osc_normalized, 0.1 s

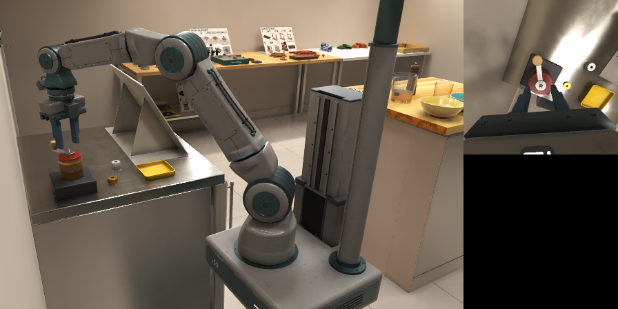R 424 -443 149, 0 -1 -100, -90 -44 0, 41. Base. Camera 613 666 552, -51 -77 -38, -84 54 3

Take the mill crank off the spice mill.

[0.000, 0.000, -0.044, 0.000, 0.000, 0.000, 0.25, 0.000, 0.000, 0.000]
